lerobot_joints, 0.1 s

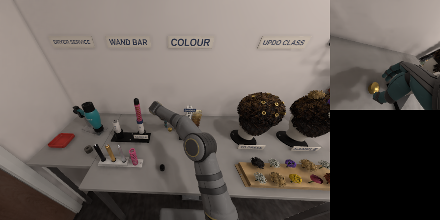R joints -9 48 34 58 -62 85 100, 592 146 49, 0 0 -100, 53 -85 0, 41, tips 12 13 105, 17 67 106, 3 66 105. Torso joints 348. Base. Camera 28 162 577, 82 3 -58, 3 -100 0
{"j1.pos": -8.7, "j2.pos": 48.4, "j3.pos": 33.8, "j4.pos": 58.1, "j5.pos": -62.0, "j6.pos": 84.8, "j7.pos": 100.3, "grip.pos": 51, "thumb_x.pos": 12.5, "thumb_y.pos": 12.6, "thumb_z.pos": 104.7, "index_x.pos": 17.4, "index_y.pos": 66.6, "index_z.pos": 105.6, "middle_x.pos": 3.1, "middle_y.pos": 66.3, "middle_z.pos": 105.3, "t1.pos": 347.6, "forward.pos": 0.0, "left.pos": 0.0, "turn_left.pos": 0.0}

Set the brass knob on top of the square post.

{"j1.pos": -8.6, "j2.pos": 48.5, "j3.pos": 33.7, "j4.pos": 58.4, "j5.pos": -62.0, "j6.pos": 84.4, "j7.pos": 100.6, "grip.pos": 51, "thumb_x.pos": 12.3, "thumb_y.pos": 12.7, "thumb_z.pos": 104.7, "index_x.pos": 17.4, "index_y.pos": 66.4, "index_z.pos": 105.6, "middle_x.pos": 3.1, "middle_y.pos": 66.2, "middle_z.pos": 105.3, "t1.pos": 347.6, "forward.pos": 0.0, "left.pos": 0.1, "turn_left.pos": 0.0}
